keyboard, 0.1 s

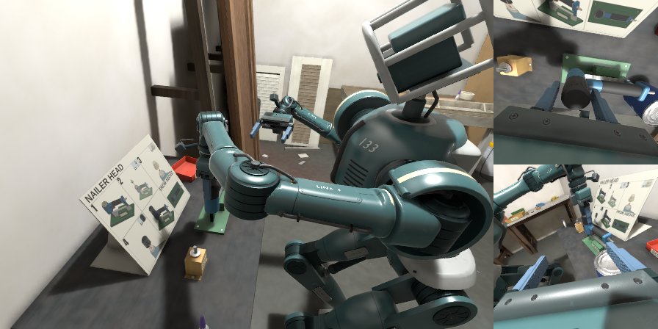R 99 435 903, -40 27 -87, -89 10 44, 110. L -79 499 666, -1 100 0, 23 0 97, 58. Base. Camera 1271, 3 52 85, 100 -5 0

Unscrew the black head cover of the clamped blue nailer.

L> e12
